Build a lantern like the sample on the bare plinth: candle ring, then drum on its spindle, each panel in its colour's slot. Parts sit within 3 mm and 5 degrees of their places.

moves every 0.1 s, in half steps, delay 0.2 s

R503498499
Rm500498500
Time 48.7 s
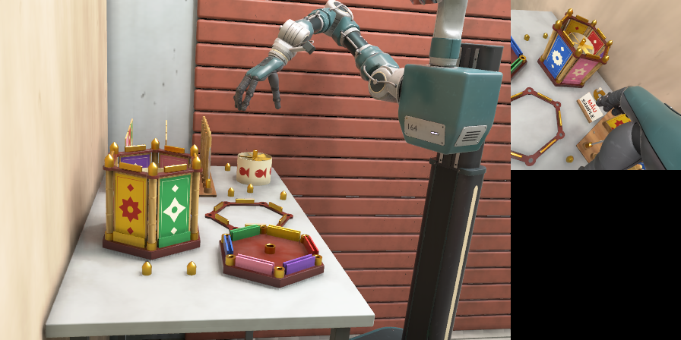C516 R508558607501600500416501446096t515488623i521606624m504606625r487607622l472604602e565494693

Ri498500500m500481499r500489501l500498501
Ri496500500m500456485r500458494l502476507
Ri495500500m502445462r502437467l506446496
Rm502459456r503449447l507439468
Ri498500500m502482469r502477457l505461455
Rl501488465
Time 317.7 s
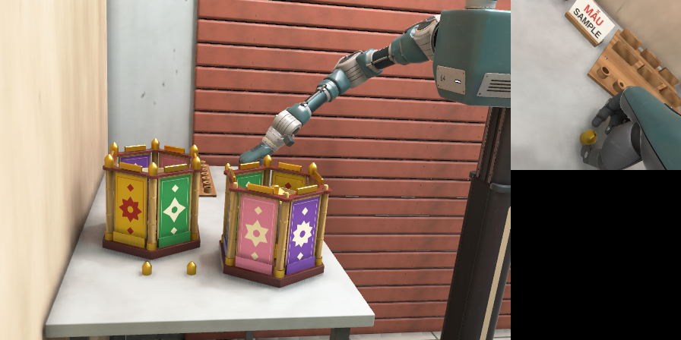C516 R505627634499600500403500477014t515527624i515568625m507543574r490540566l478539560e585534682

Rt500504500i500495500
Rt500504500i500495500
Rt500504500i501495500
R503496499t500502499i500497499
R503494499t501508497i502492497m500500498r500500498l501501498
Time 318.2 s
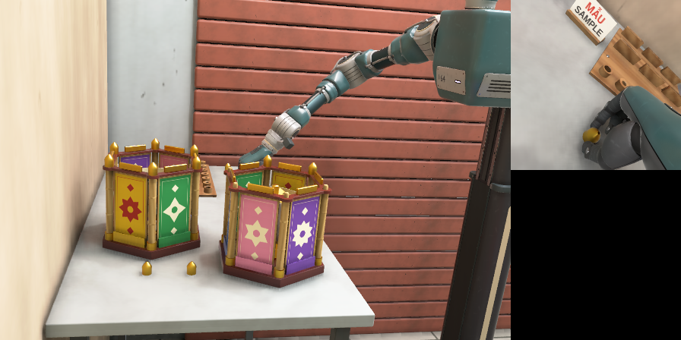C516 R505628633499600500403499477007t515531625i515562626m507543574r490540566l478539560e584534682

R503490499t501513496i502487495m500500497r500500497
R503482497t501514496l501500497
R501460492500498500500m500500497r500500497l500500498
R499436482500494500500t502513496i502488496m500500497r500500497l500500498
R497420462500492500500m500500497l501500498
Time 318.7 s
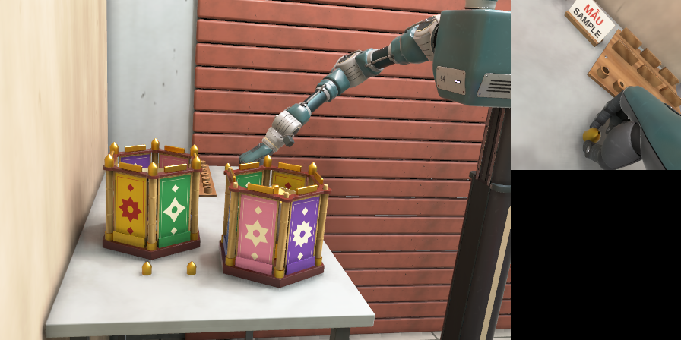C516 R504622633499600500403499476006t515532624i516561625m507544570r490540562l479540556e584532683

R495416439500490500500m500500497r500500497l501501498
R493422419500488500500
R490432409500486500500m500500497r500501497l500500498
R491442403500486500500m500500497l500500498
R490448400500486500500e451500462
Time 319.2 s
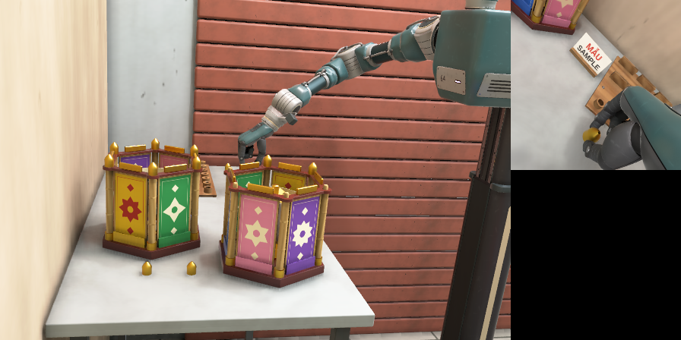C516 R502603615499600500406499467006t515532624i516561625m507544566r491541558l479540553e580527682

R491454397500486500500m500501498r499501499l500501499
R491456397500486500500
R492458395500484500500
R492458395500484500500r500501499l500501499
R492458395500484500500
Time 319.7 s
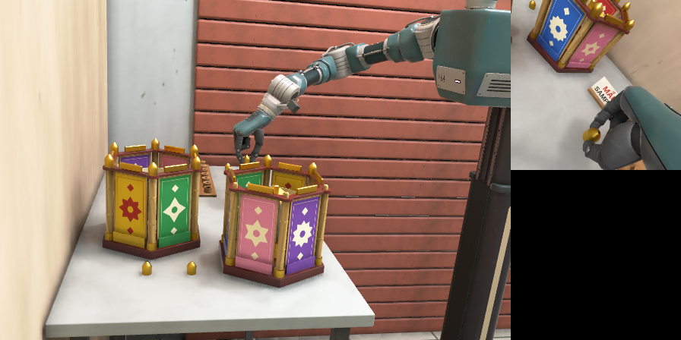C516 R500592589499600500411499455006t515532624i516561625m507545563r490542557l479541552e568528671

R494460396500484500500e448494437
R494456396500484500500
R496456396500484500500
R496454396500484500500
R498454397499484502500
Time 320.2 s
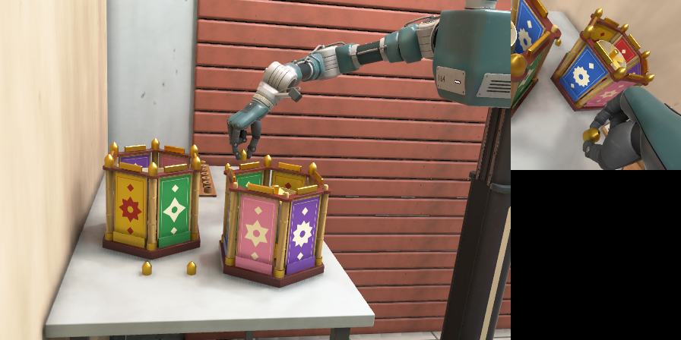C516 R498582566500600500417500444006t515532624i516561625m507545563r490542556l478542551e555528654

R498452397499486502500e463482422
R500454398499486502500e465478418
R500454396500484500500
R500458396500484500500
R499460393499486502500
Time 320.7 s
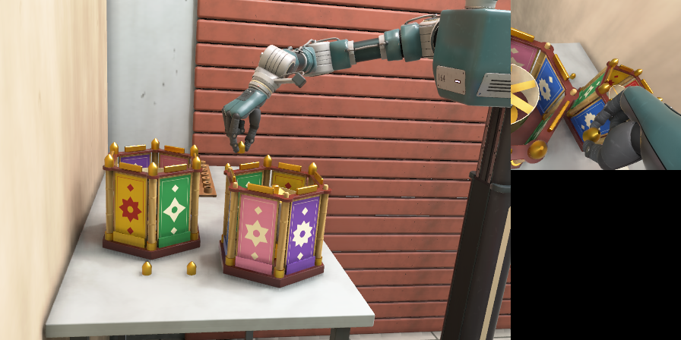C516 R497570537499600500427500432006t515532624i516561625m507545563r490542556l478542551e546523634

R502468392499486502500
R501480390500486500500
R501496390500488500500e500486392
R498516395499490502500
R498534406499490502500
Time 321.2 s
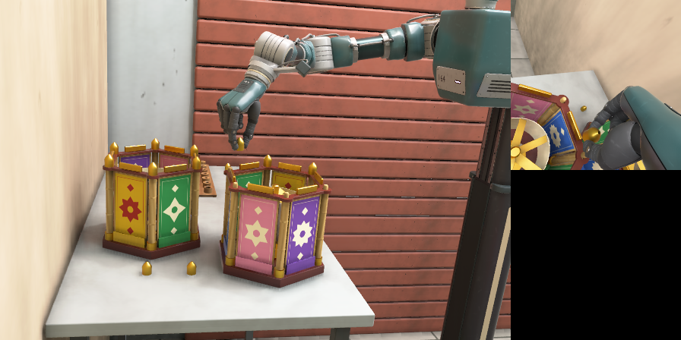C516 R497565509500600500435500424006t515532624i516561625m507545563r490542556l478542551e544520608

R500546433499492502500t503513496r500501500e517510423
R502546460499494502500e513504449
R500530485e507498479
Re503500493
hold
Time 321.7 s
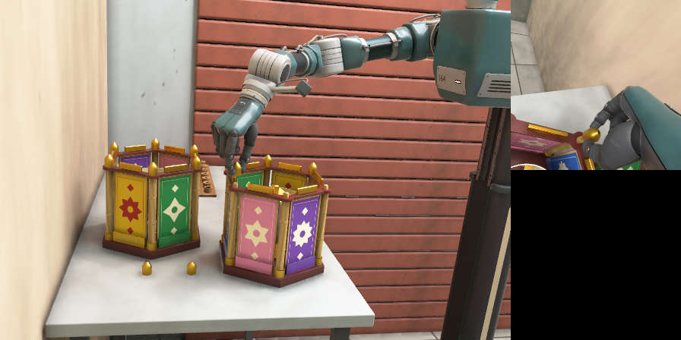C516 R496574496499600500440500420006t516532624i516561625m507545563r490543556l478542551e547520591

hold
hold
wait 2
R504500502
hold
hold
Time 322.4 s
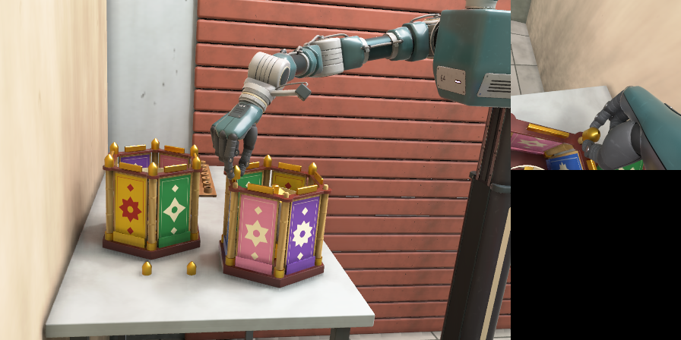C516 R496575497499600500440499420006t516532624i516561625m507545563r490543556l478542551e547520592

hold
R502502501
R503504503502500501500
R503508503
R504508502
R503510499
R503508499
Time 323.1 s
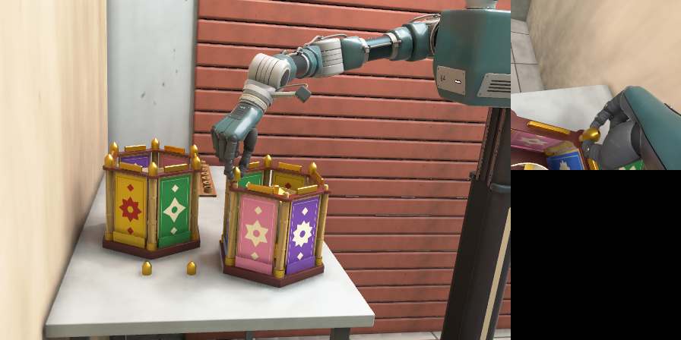C516 R496576497498600501440500420006t516532624i516561625m507545563r490543556l478542551e547521592

R503508499
R504508502
R504510500
R502510501
R503506499
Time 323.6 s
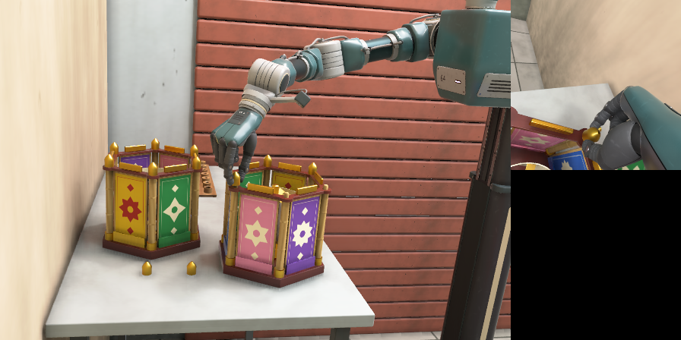C516 R496578497499600501440500420006t516532624i516561625m507545563r490543556l478542551e547522592

hold
hold
hold
Rt501506498i501494498
Rt500499500i500499500
R502498501i500501500
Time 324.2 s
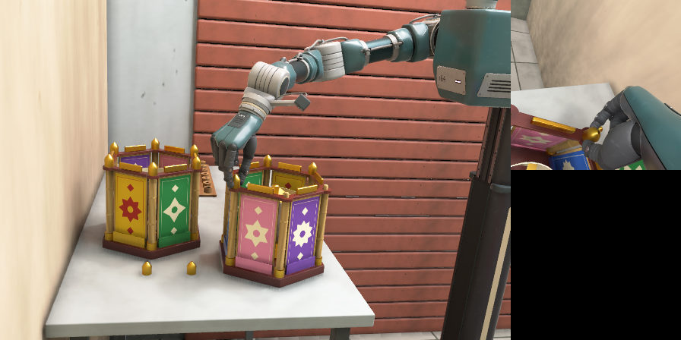C516 R496580497498600500440499420006t516532624i516561625m507545563r490543556l478542551e548523591

Rt500499500i500502500
R502496501t500498500i500502500
R504490500t500497500i500503500
R504466500t500491500i500509500m500500502r500498503l500498502
R503442503t499492500m500498507r500499503l501498503
R500434522502504501500i499506500m499498508r500498506l501498506
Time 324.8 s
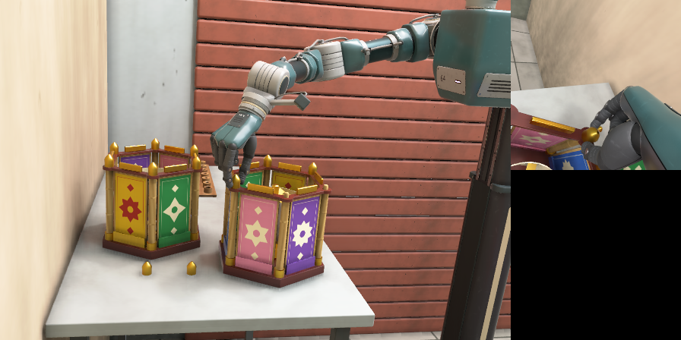C516 R497578497499600501440500420012t516528624i516565625m507545563r490543556l478542551e547522592

R498444547502508501500i499503500m499499507r500500504
R493458578504510502500m499501504r500499503
R490474602504512502500m500500502r500500502l500500502e484484591
R489488613504514502500m500500502r500500502l500500502e490486602
R491500615504516502500r500500502
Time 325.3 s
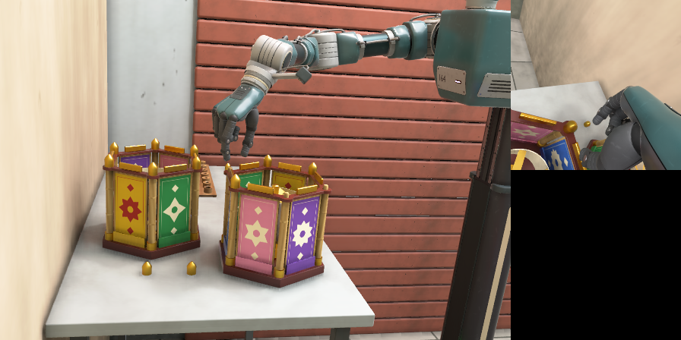C516 R495565509497600502435500424023t515521624i515573625m506543573r490541563l479539557e543516606

R491508614504516500500r500500502
R491514614504516500500l500500501
R491516614504516500500r500499501
R491520614504516500500e520504587
R492522612504516502500e522502581
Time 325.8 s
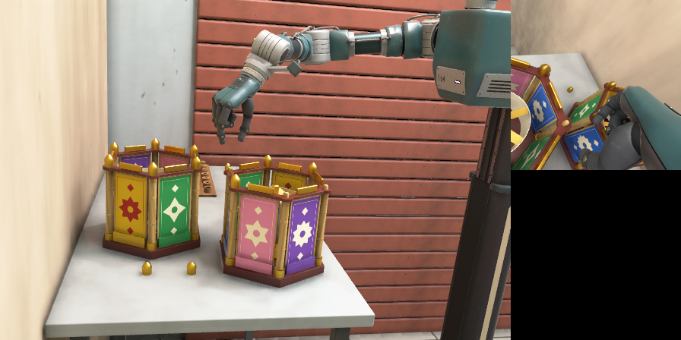C516 R491567541497600506424501435023t515520624i515574625m506543574r490541566l479539560e544516632

R495526611506518502500e526500578
R497528610506518500500
R497530610506518500500
R497532610504518502500
R497532610504520502500
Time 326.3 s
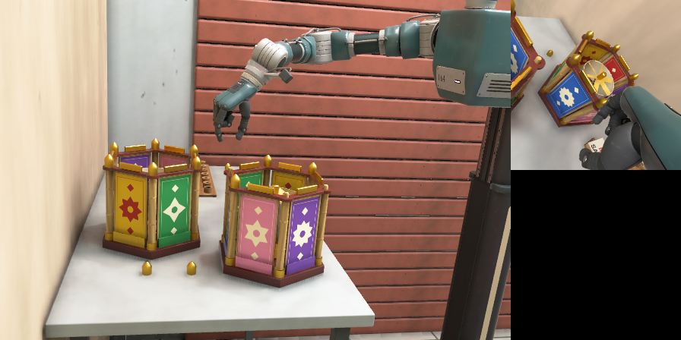C516 R489573568497599510416503446023t515520624i515574625m506543574r490540566l478539560e551517652

R499532610506520502500
R500532608506520502500e538498555
R499530610506518502500
R497528611506518500500
R498528612504520500500
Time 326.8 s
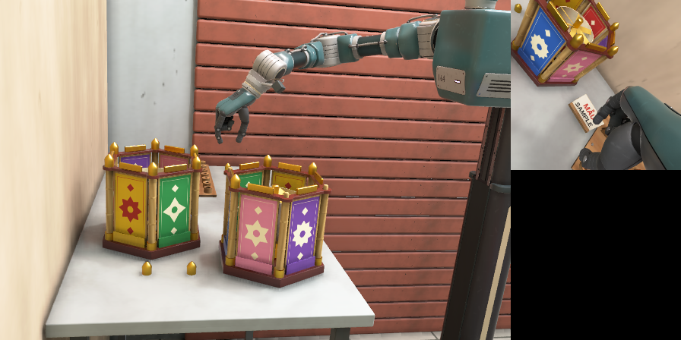C516 R488582599497599514407503463023t515520624i515574625m506543574r490540566l478539560e561518668

R497526610504520502500
R497528610506518502500
R497528611506518502500e533496531
R497530611506518502500e531494528
R497528611506518502500
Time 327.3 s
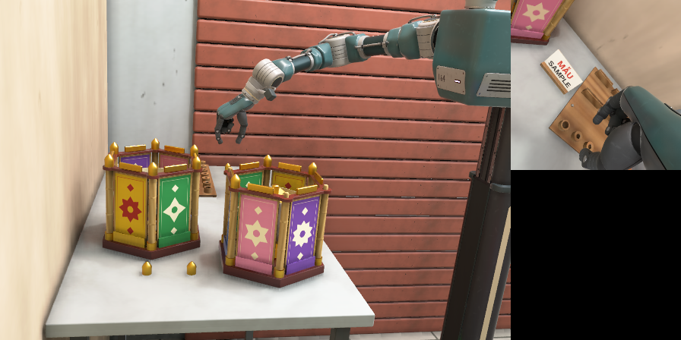C516 R486589625499598518403503477023t515520624i515574625m506543574r490540566l478539560e571518678

R499532610504518502500
R497532610504518502500
R498536608504518502500
R496538607506516502500
R497542605506516502500
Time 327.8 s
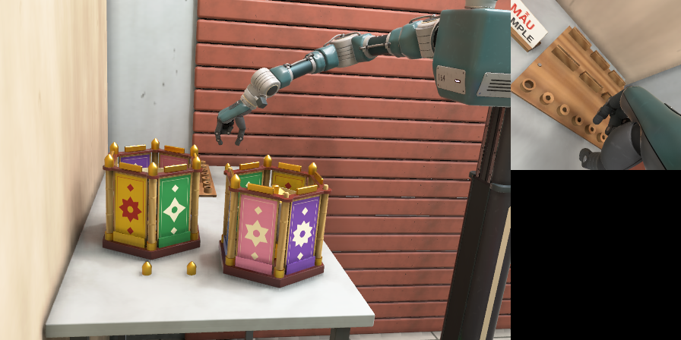C516 R485598657501598522400503494023t515520624i515574625m506543574r490540566l478539560e578519683

R498546603506516502500e497510497
R498554599503514503500
R496562592503512503500
R499568569504512502500
R501566544504510502500
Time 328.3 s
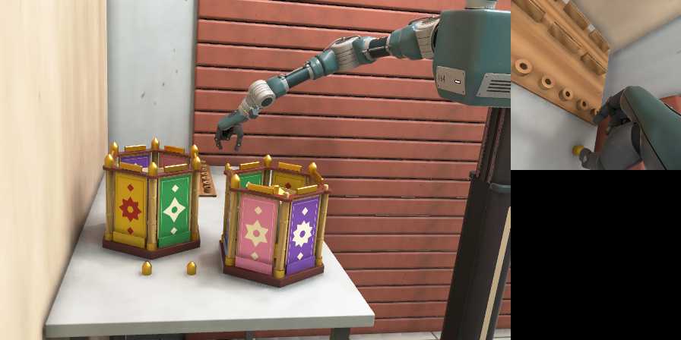C516 R483610681502597524400501506023t515520624i515574625m506543574r490540566l478539560e578523682

R502542516
R503516503
hold
hold
hold
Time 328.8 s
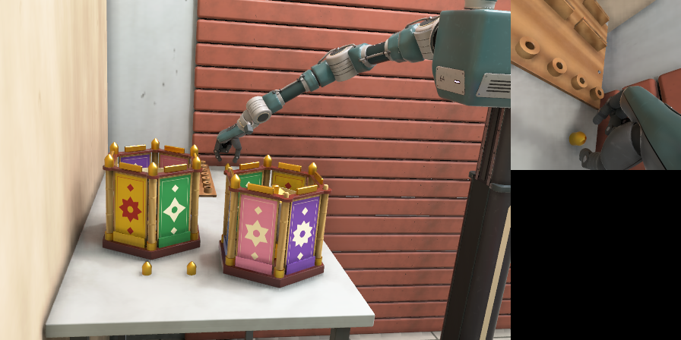C516 R483621690503597526401500512023t515520624i515574625m506543574r490540566l479539560e575528678

hold
R502496494
hold
hold
hold
R505510498t500502500i500498500
